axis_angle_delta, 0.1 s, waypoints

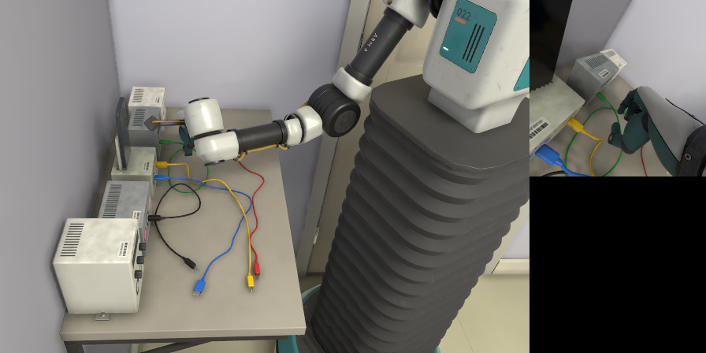R 453 -383 70, -2 -18 -98, -24 -95 18, 9, tips 17 30 107, 18 64 108, 7 43 75, -10 41 65, -22 39 59. Base. Camera 797 494 786, -42 -63 -65, -87 49 9

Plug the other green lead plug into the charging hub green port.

position: -2.3 -1.7 0.1; rotation: 0.05 0.68 0.74 13.7; gripper: 0.9; thumb: 0.0 0.0 0.0; index: 0.0 0.0 0.0; middle: 0.0 0.0 0.0; ring: 0.0 0.0 0.0; little: 0.0 0.0 0.0
base: 0.0 0.0 0.0
